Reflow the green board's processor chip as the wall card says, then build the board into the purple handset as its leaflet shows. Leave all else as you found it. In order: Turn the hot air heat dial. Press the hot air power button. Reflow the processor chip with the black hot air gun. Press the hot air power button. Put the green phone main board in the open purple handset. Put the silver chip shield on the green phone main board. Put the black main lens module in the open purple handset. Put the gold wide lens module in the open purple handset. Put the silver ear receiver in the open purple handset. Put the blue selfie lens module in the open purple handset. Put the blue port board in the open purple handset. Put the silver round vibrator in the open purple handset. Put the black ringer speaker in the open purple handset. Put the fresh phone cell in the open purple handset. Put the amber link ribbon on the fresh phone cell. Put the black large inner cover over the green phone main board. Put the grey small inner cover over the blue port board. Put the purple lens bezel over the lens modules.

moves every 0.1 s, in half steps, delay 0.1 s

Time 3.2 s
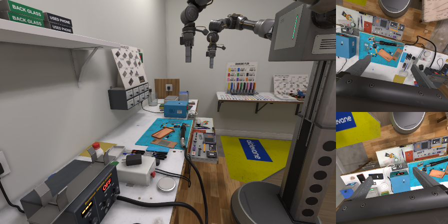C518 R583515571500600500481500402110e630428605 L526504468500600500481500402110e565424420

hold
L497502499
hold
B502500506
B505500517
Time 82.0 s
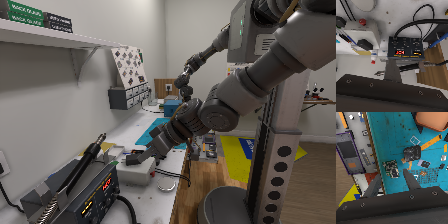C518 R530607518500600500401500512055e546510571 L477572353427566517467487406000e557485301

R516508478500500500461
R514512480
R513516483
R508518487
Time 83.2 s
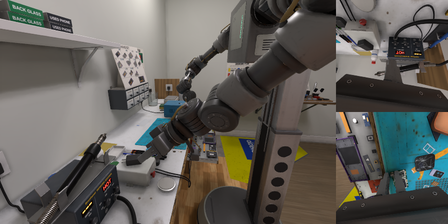C518 R533614512500600500401500512016e547516566 L477572353427566517467487406000e557485301

hold
R500502500500500500492
hold
hold
R501504502500500500497
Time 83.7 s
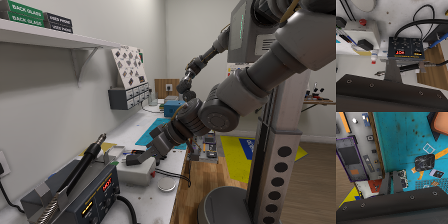C518 R533614512500600500401500512008e547516566 L477572353427566517467487406000e557485301

hold
hold
R504484499
R511468496500504500500
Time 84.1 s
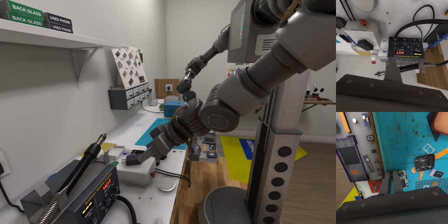C518 R534613512500600500401500512008e547515566 L477572353427566517467487406000e557485301

R532472483500534500500
R557490470500568500500
R572508464500588500500
R571516467500592500500
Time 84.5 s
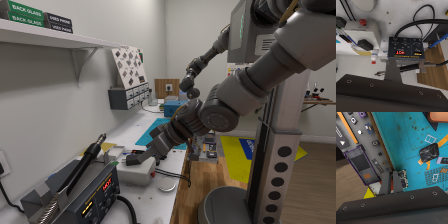C518 R543609507500600500413500549008e550519566 L477572353427566517467487406000e557485301

R563522474500594500500
R551526482500592500500
R543530489500592500500
R542534492502592499500
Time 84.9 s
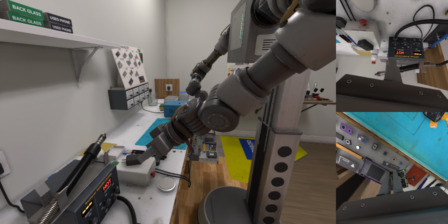C518 R555614503500600500461500592008e559528564 L477572353427566517467487406000e557485301

R539544491500588500500
R537554491501578502500
R527556497501558502500
R518548498500536500500
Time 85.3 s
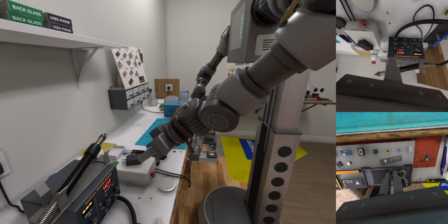C518 R562624502500600500514500599008e570535562 L477572353427566517467487406000e557485301

R506528500500516500500
hold
hold
R500502500
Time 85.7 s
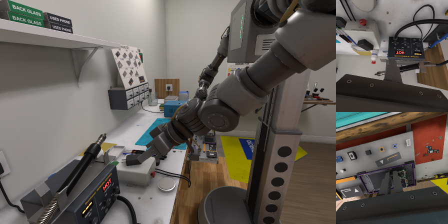C518 R563627501500600500522500598008e572536562 L477572353427566516467487406000e557485301

hold
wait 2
R500510500
R497516499
R499518498
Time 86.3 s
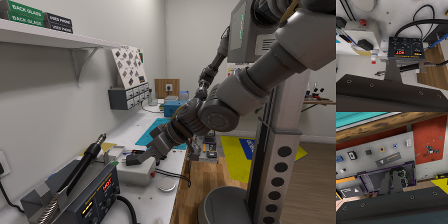C518 R563628501500600500521500598008e572536562 L477572353427566517467487406000e557485301

R500514500
R501510502
R501508502
R502506499
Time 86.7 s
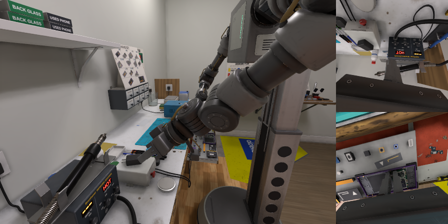C518 R562630501500600500521500598008e572537561 L477572353427566517467487406000e557485301

hold
hold
R500502500500500500505
hold
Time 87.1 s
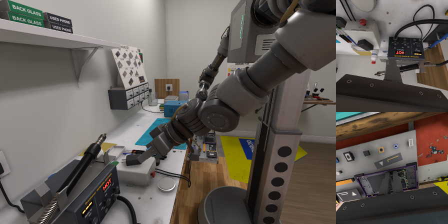C518 R563630501500600500521500598008e572537561 L477572353427566517467487406000e557485301

hold
hold
hold
R500500500
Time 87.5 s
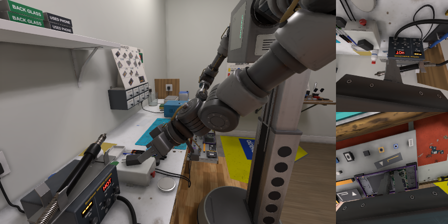C518 R563630501500600500521500598013e572537561 L477572353427566517467487406000e557485301

R500496500498500501500
R500490500
R501486502
R500486500
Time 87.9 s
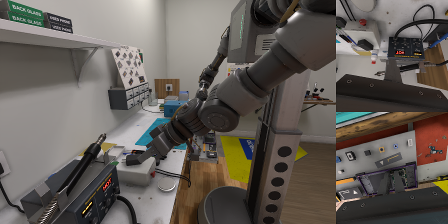C518 R563628501500600500521500598013e572536562 L477572353427566517467487406000e557485301

R498488501
R498494501
R500498500
hold
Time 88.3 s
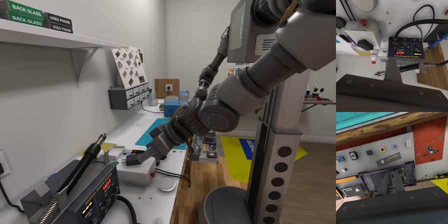C518 R562626501500600500521500598013e572536563 L477572353427566517467487406000e557485301

hold
hold
R493500481500500500529
R484496459
R470492426 L500502500
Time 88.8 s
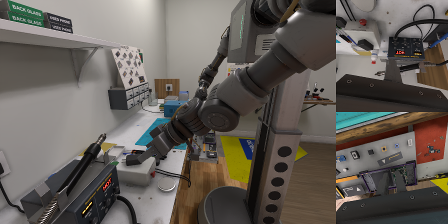C518 R561626498500600499521501598033e570537559 L477572353427566516467487406000e557485301

R462490403
R459492387
R458496385
R458502385
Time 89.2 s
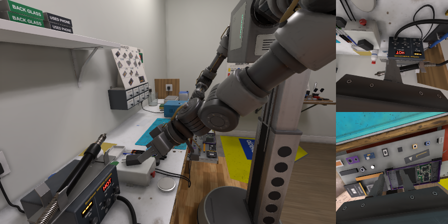C518 R553624476500600500521501598042e562541538 L477572353427566516467487406000e557485301

R457506388
R457510388
R459510394
R471506417500500500500
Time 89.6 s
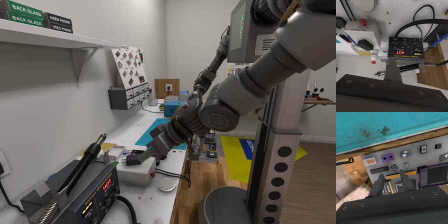C518 R545625454500600500521500598042e555541515 L477572353427566516467487406000e557485301

R478504444
R489504474
hold
hold
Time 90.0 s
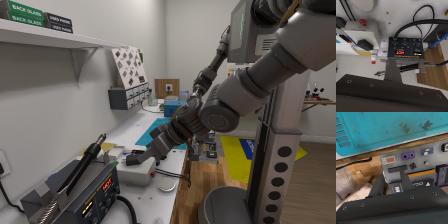C518 R542626446500600500521500598042e554539506 L477572353427566517467487406000e557485301

hold
hold
hold
hold
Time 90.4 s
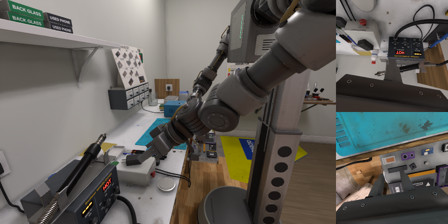C518 R542626446500600500521500598042e554539507 L477572353427566517467487406000e557485301

hold
R488502502
R476502504
R467504507
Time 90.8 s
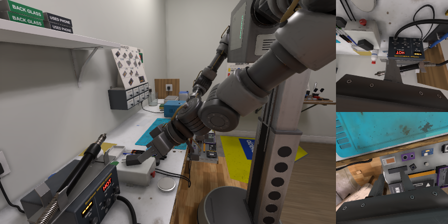C518 R539626447500600500521500598042e552538506 L477572353427566516467487406000e557485301

R468506507
R473510507
R479514505
R485518505
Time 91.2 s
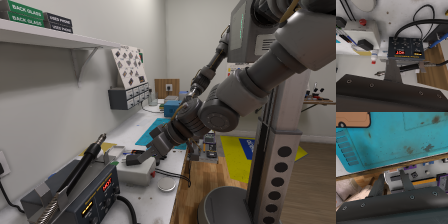C518 R534627448500600500521500598042e550537506 L477572353427566517467487406000e557485301

R491520503
R496518501
R499512498500502500500
R500508500
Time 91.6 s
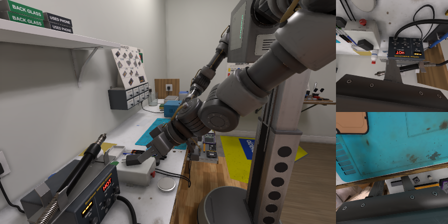C518 R532630448500600500522500598042e550536504 L477572353427566517467487406000e557485301

hold
hold
hold
R500502500500500500489
hold
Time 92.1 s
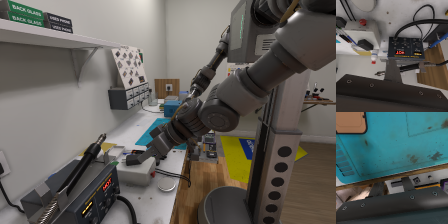C518 R532631448500600500522500598040e550537504 L477572353427566517467487406000e557485301

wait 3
R500502500500500500495
hold
hold
R500490500
R504478505500504500500
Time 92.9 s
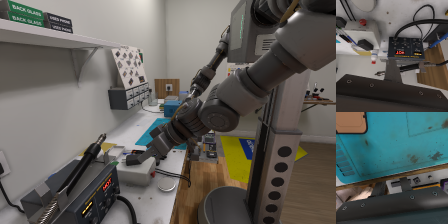C518 R533630448500600500522500598034e550536504 L477572353427566517467487406000e557485301

R521474529500522500500
R539478558500548500500
R561488589500572500500
R574496610500590500500
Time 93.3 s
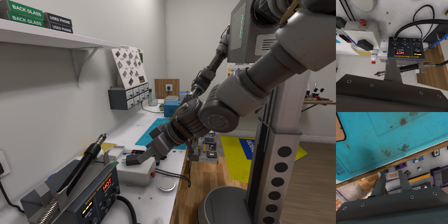C518 R539625458500600500549500587034e557542518 L477573352427566517467487406000e557485301

R584502619500600500500
R581502618502600499500
R584504619502600499500
R582504620502598499500
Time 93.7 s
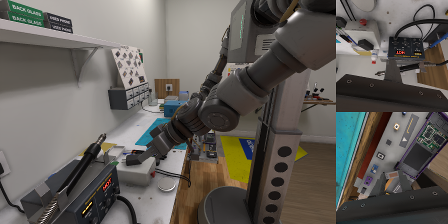C518 R555624481500600500593500536034e580548540 L477572353427566517467487406000e557485301

R581508616500590500500
R573512606500574500500
R558514581500552500500
R536514555500530500500
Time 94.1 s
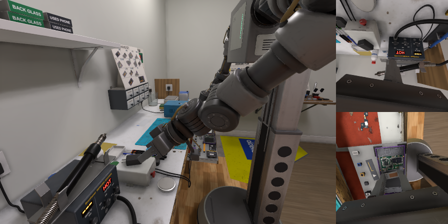C518 R570626502500600500599500484034e601544560 L477572353427566517467487406000e557485301

R518510528500512500500
hold
hold
hold
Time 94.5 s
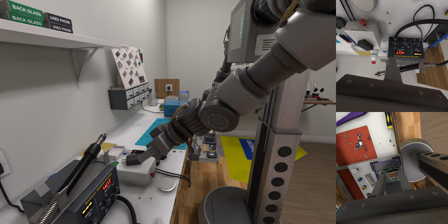C518 R572627506500600500598500479034e603542563 L477572352427566517467487406000e557485301

hold
hold
hold
R502510499
R501516497500502500500
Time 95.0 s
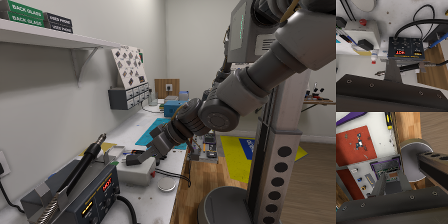C518 R572627506500600500598500479034e603542563 L477572353427566517467487406000e557485301

R502516499
R502512499
R500508500
hold
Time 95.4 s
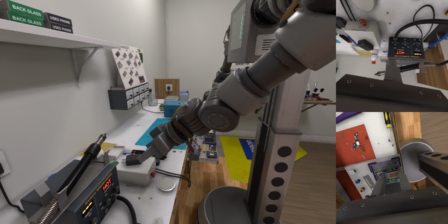C518 R572629505500600500598500478034e603542563 L477572353427566517467487406000e557485301

hold
R500504500500500500510
R500504500500500500506
hold
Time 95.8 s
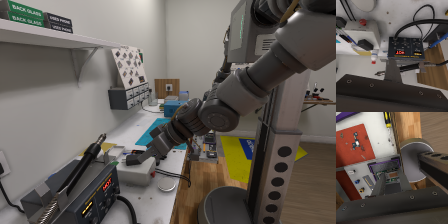C518 R572629505500600500598500478035e603542563 L477572353427566517467487406000e557485301

hold
R501502502
R501500502
R500496500
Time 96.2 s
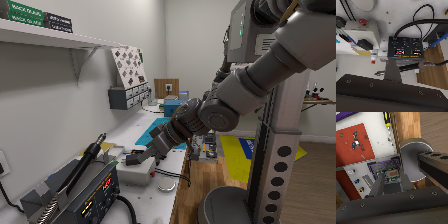C518 R572629505500600500598500478040e603542563 L477572353427566517467487406000e557485301

R500490500
R500486500
R500490500
R502496499
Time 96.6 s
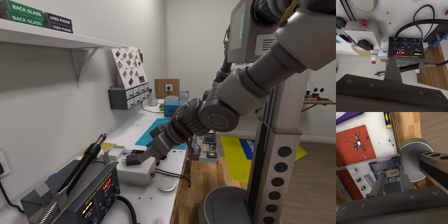C518 R572627505500600500598500478040e604543563 L477572353427566517467487406000e557485301

R500500500
hold
hold
R500504500500500500460
R500506500
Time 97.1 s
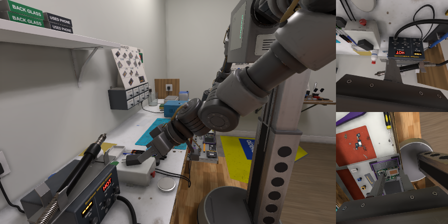C518 R572626505500600500598500478040e604543563 L477572353427566517467487406000e557485301

R502510499
R503510501
R503512501
R503512501
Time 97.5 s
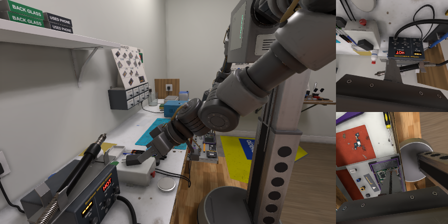C518 R572628505500600500598500478000e604542563 L477572353427566517467487406000e557485301

R502510499
R500506500
R500504500
hold
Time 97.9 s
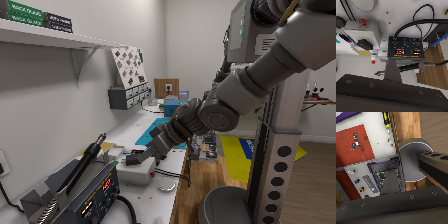C518 R573629505500600500598500478000e603542563 L477572353427566517467487406000e557485301

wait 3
R500504500
hold
R500506500
hold
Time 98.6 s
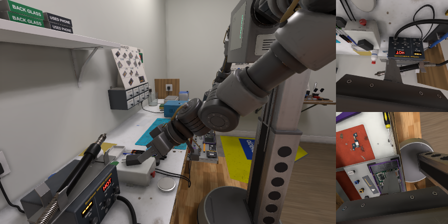C518 R573629505500600500598500478000e603542563 L477572353427566517467487406000e557485301

hold
R500504500
hold
R500506500
hold
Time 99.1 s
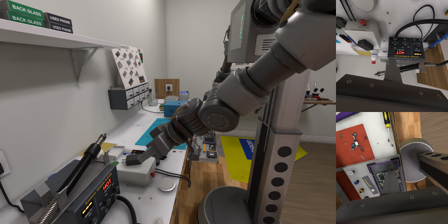C518 R573630505500600500598500478000e603542563 L477572353427566517467487406000e557485301

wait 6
R498504501
hold
hold
hold
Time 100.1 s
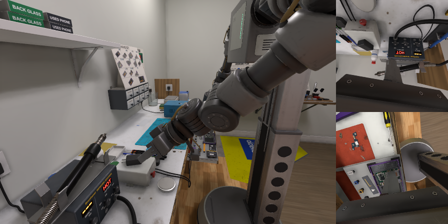C518 R572630505500600500598500478000e603542563 L477572353427566517467487406000e557485301

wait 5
R500500500500500500534
R499496503501498502500
R499490503
R501488502
R502486499
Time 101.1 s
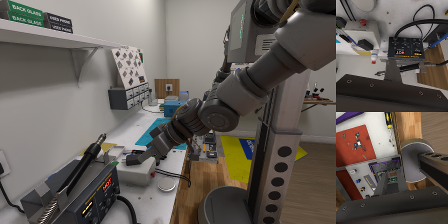C518 R572628506499600500598501479034e603542564 L477572353427566517467487406000e557485301

R500488500
hold
R500500500
R500502500
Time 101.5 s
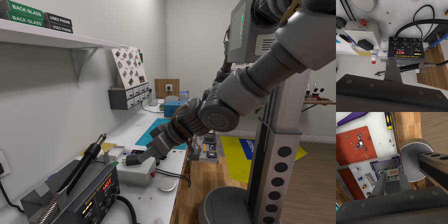C518 R572626505499600500598501479034e604542564 L477572353427566516467487406000e557485301

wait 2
R500506500500500500466
R500510500
R500512500
R500510500
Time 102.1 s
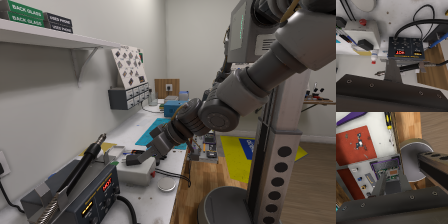C518 R572627505499600500598501479020e604542563 L477572353427566517467487406000e557485301

R502510499
R502510499
R501512502
R501514502
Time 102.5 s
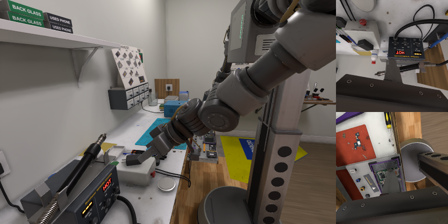C518 R572628505499600500598501479000e603542564 L477572353427566517467487406000e557485301

R500514500
R500512500
R499512498
R500516500
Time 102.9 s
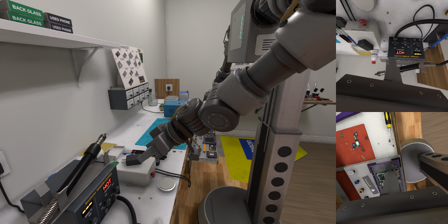C518 R572630505499600500598501479000e603542564 L477572353427566517467487406000e557485301

R500520500
R497522499
hold
hold
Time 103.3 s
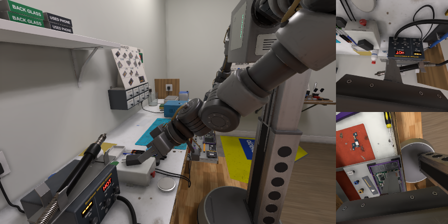C518 R573630505499600500598501479000e603542564 L478572352427566517467487406000e556485301

R499512498
R499500498
R499490498
R497484499
